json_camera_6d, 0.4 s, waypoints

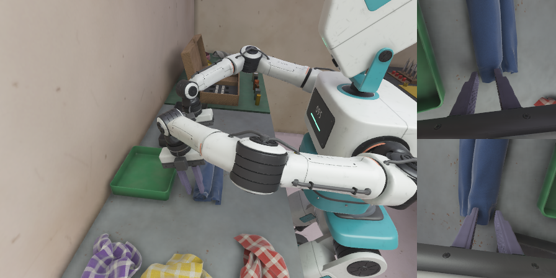R -18 41 940, 21 81 55, -97 11 21, 32. L -43 163 768, 22 81 55, 97 -12 -21, 32. Base. Camera 624, 4 -81 -58
{"right": {"position": [-0.018, 0.041, 0.940], "rotation": [-0.109, 0.576, -0.810, -0.971, 0.115, 0.212], "gripper": 0.032}, "left": {"position": [-0.043, 0.163, 0.768], "rotation": [0.108, -0.580, 0.807, 0.970, -0.115, -0.212], "gripper": 0.032}, "base": [0.000, 0.000, 0.000]}

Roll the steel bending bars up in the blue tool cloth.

{"right": {"position": [-0.017, 0.054, 0.949], "rotation": [-0.109, 0.576, -0.810, -0.972, 0.111, 0.209], "gripper": 0.032}, "left": {"position": [-0.042, 0.176, 0.777], "rotation": [0.108, -0.580, 0.807, 0.971, -0.111, -0.210], "gripper": 0.032}, "base": [0.000, 0.000, 0.000]}
